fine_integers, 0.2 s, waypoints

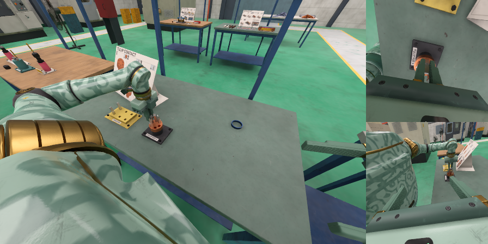R 333 -58 308, -42 89 -19, 90 44 7, 110. L 331 459 98, 1 0 -100, 97 24 1, 11. Camera 136 55 503, 50 48 -72, 69 -73 0
33305,-5810,30796,-9314,-15882,-8563,11000,33137,45872,9767,19313,24647,34,1136

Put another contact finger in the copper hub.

33284,-5797,30770,-9316,-15880,-8560,11000,33116,45852,9685,19374,24674,27,2736
